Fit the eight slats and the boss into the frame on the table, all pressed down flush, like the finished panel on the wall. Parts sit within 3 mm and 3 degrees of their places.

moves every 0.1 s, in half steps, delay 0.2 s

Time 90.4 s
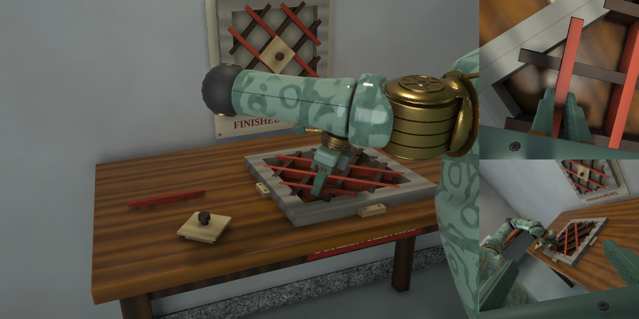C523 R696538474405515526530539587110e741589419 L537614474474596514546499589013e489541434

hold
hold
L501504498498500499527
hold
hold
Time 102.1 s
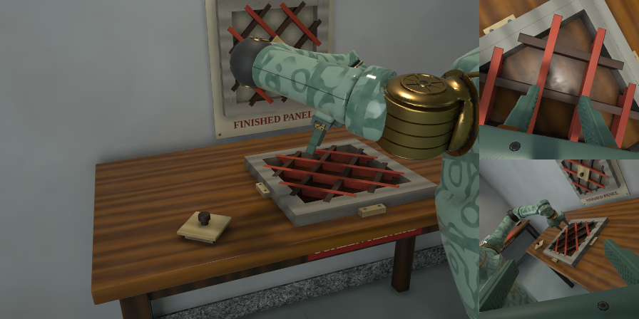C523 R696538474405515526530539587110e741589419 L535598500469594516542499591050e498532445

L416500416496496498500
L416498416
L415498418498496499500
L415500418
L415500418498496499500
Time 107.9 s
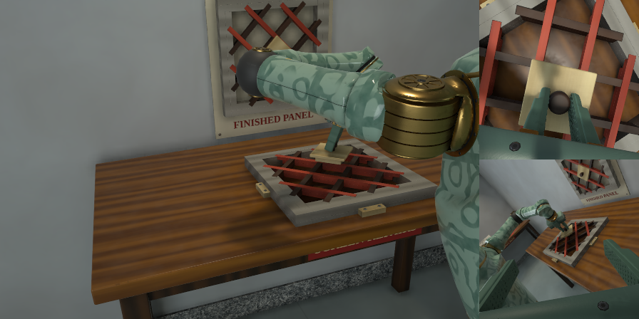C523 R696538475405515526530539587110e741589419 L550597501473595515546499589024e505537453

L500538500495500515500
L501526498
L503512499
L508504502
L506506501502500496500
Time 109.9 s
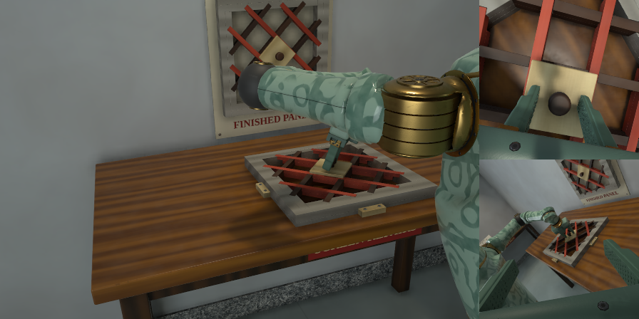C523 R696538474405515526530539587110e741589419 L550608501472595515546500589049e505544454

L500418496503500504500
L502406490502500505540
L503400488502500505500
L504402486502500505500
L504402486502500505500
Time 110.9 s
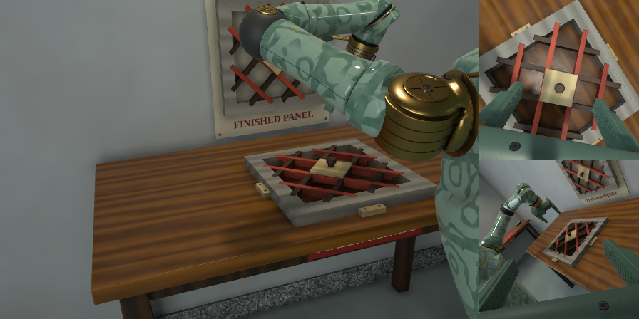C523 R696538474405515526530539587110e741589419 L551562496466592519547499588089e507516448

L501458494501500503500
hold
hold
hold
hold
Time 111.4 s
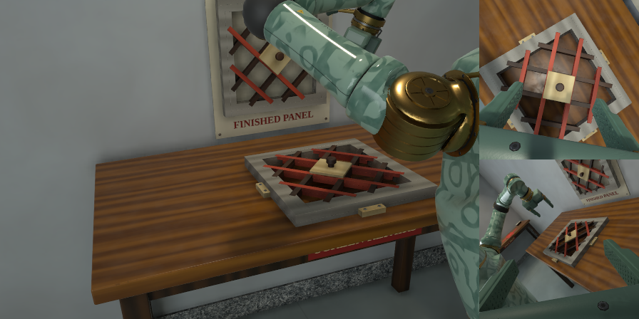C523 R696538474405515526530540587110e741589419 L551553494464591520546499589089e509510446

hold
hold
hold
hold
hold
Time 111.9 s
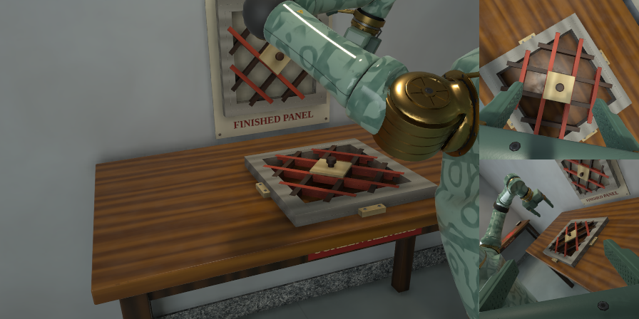C523 R696538474405515526530539587110e741589419 L551553494464591520546499589089e509510446

hold
hold
hold
hold
hold
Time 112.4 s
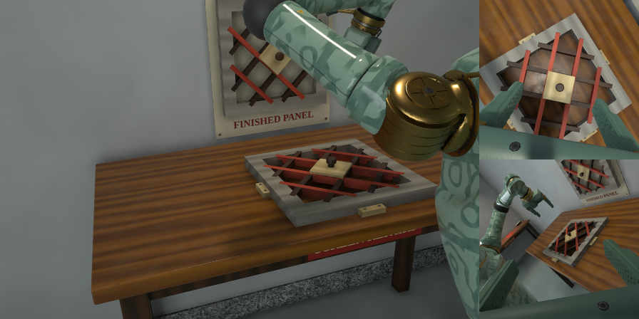C523 R696538474405515526530539587110e741589419 L551553494464591520546499589089e509510446

done
